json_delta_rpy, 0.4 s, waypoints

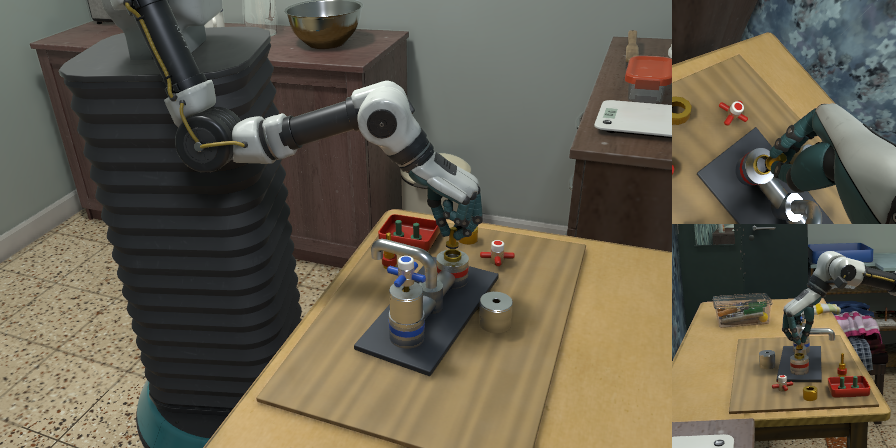R 520 -302 119, -1 -1 -100, 100 -6 -1, 2, tips 14 37 124, 24 53 126, 6 56 125, -10 42 60, -22 40 54. Base. Camera 512 -1253 682, -16 85 -50, 99 15 -7

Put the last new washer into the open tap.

{"arm": {"position": {"x": 0.4, "y": 0.7, "z": -2.7}, "rotation": {"roll": 0.0, "pitch": -0.2, "yaw": -0.1}, "grip": 0.00, "thumb": {"thumb_x": 1.1, "thumb_y": 6.0, "thumb_z": -1.0}, "index": {"index_x": -1.2, "index_y": -4.2, "index_z": -1.4}, "middle": {"middle_x": 0.0, "middle_y": -2.8, "middle_z": -1.3}, "ring": {"ring_x": -0.1, "ring_y": -0.2, "ring_z": -0.3}, "little": {"little_x": 0.2, "little_y": 0.0, "little_z": 0.0}}, "base": {"forward": -0.1, "left": -0.2, "turn_left": 0.0}}
